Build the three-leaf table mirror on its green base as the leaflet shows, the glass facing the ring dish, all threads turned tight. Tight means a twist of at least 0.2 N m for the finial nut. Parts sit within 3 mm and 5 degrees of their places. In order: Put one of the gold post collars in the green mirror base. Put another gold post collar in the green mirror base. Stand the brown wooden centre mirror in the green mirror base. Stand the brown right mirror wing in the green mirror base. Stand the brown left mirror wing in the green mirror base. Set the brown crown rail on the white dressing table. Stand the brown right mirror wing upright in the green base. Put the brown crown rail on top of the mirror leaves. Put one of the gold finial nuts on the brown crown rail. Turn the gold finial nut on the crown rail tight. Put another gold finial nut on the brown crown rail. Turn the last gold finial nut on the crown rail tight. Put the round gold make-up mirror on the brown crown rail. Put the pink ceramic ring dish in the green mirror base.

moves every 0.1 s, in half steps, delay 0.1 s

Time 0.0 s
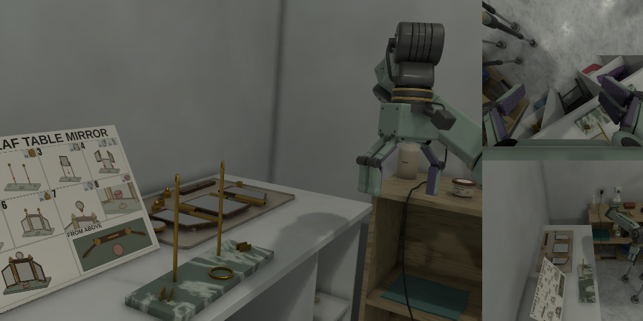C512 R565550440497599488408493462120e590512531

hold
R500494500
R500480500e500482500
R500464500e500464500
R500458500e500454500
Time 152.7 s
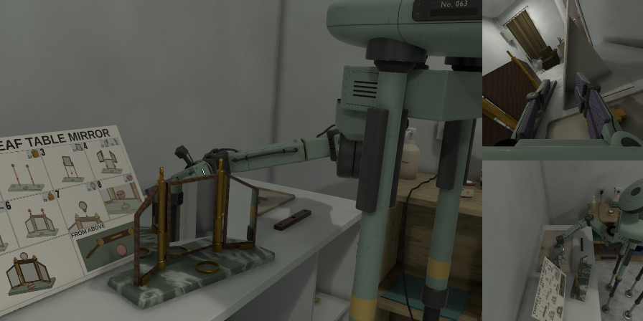C512 R458578526452513413426547548044e576551580

R605504558532488496500e575422486
R612506554538484495500e572410481
R614510549544482492500e563402474
R618512549550482491500e563400465
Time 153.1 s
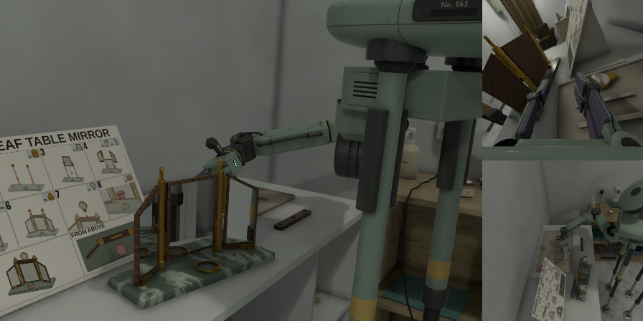C512 R481579538460537416423536553044e592534576

R617516547554482491500e564400455
R620516548557482491500e566404445
R618518549555484492500e570432441
R618520552554486491500e581470439
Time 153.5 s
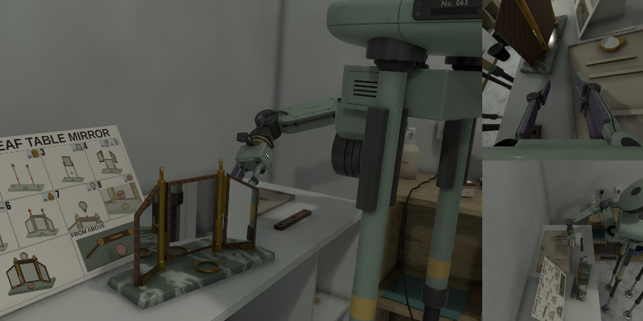C512 R506583547471569433419520555044e607516565

R614520554550490491500e583488436
R612518554548492492500e583498431
R605516554544494492500e575506433
R593516552537496493500e561498437
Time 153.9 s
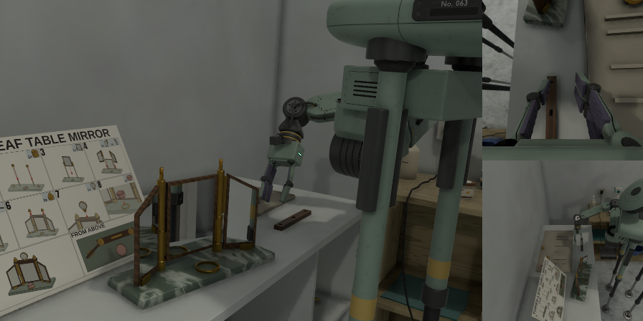C512 R528586558478588458417506555044e624516551

R571514541527498494500
R549508528518498495500
R525504516510500497500
hold
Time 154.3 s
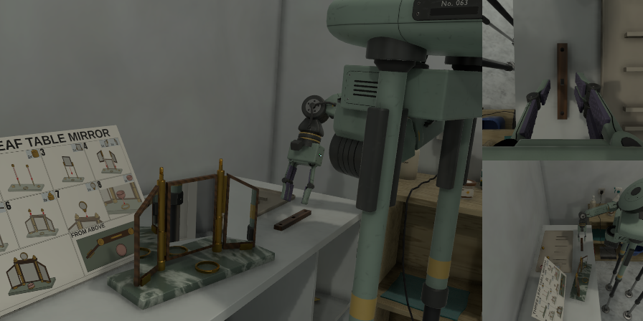C512 R540588564481594471417500555044e631514542

hold
R500500500
R500502500
R499510498
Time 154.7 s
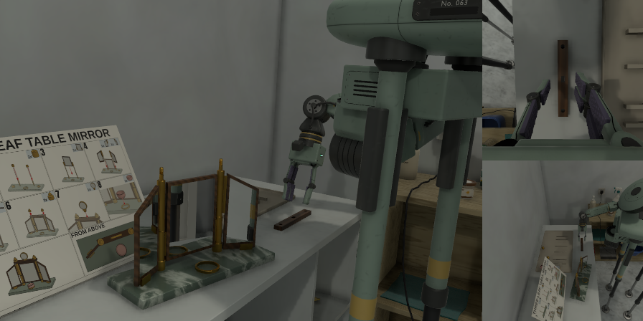C512 R540588565481594471417500555044e630514543

R497520495500498500500
R493530492
R493536492
R495536491
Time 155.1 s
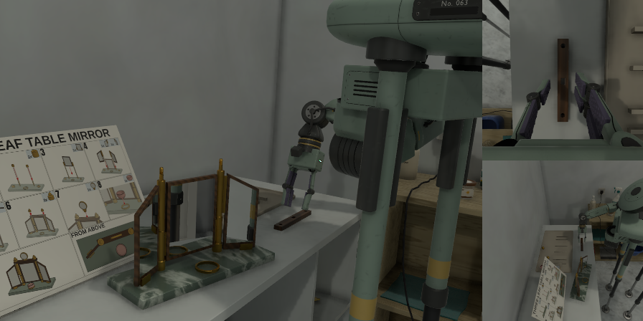C512 R539594563482594471416501554044e630516544

R496532493503500501500
R497524495
R498516496500500500468
R499508498
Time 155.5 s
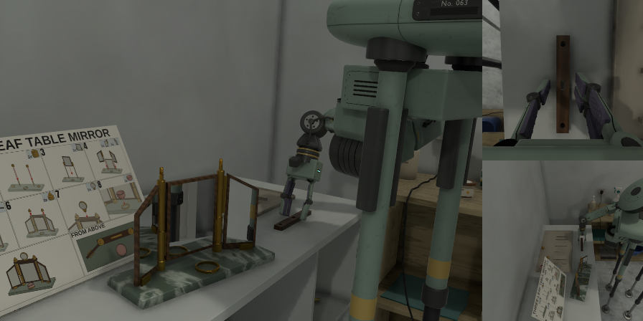C512 R538599562482594471416500554043e630519546

hold
R500500500
hold
hold
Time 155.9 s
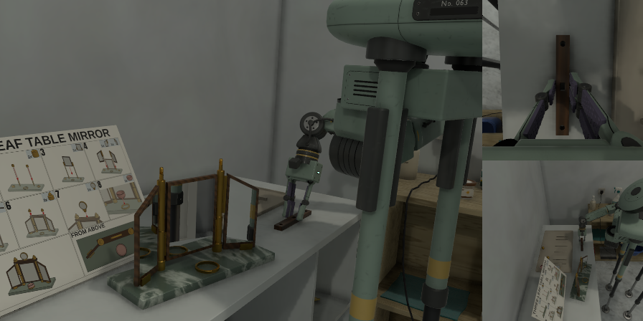C512 R538600562482594471416500554023e630519546

hold
hold
hold
hold
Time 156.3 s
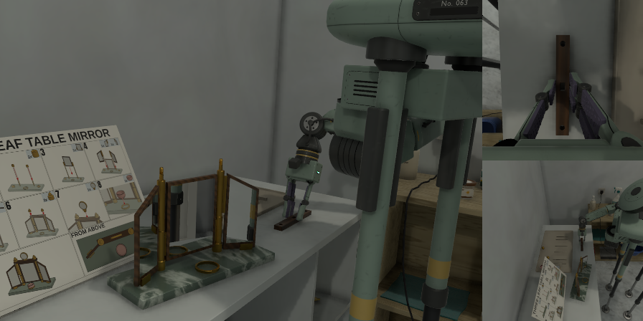C512 R538600562482594471416500554023e630519546

R497486499
R494472497502500499500
R477458488503498496500
R456454479503498494500e466474526
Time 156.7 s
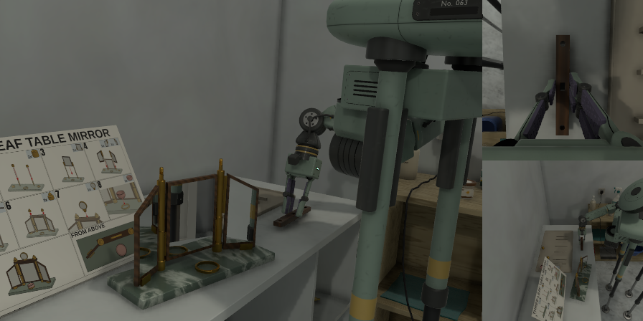C512 R536595561483594472416500554023e628516546

R426456465507496487500e440482556
R408460453507496484500e414498580
R395458442509496484500e388504591
R395454439509496484500e375498585
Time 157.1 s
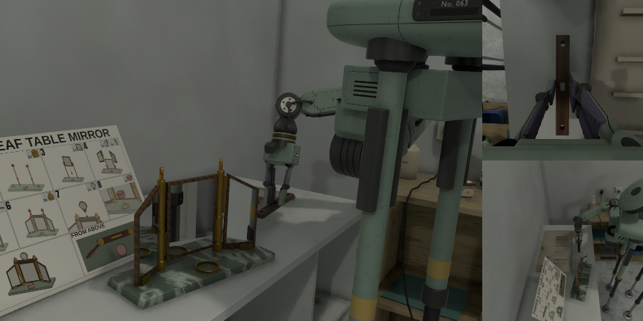C512 R518586552494597477415507552023e612514561

R401446436510496485500e366494572
R403436432510496485500e359490559
R413428429508498489500e365498545
R420422425505500493500e368496530
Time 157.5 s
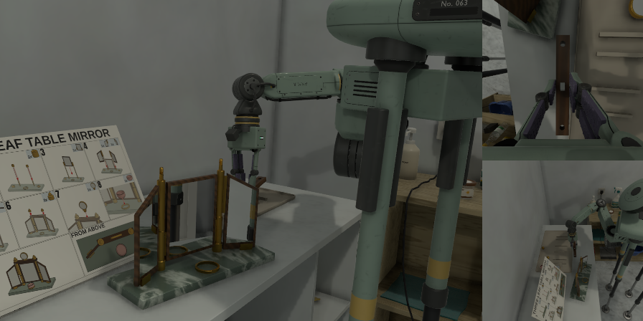C512 R499573539504599484414512550023e583512573

R429418425504502495500e381484513
R436414421502504499500e392482503
R443410417500508504500e410472490
R452410412498510508500e419482490
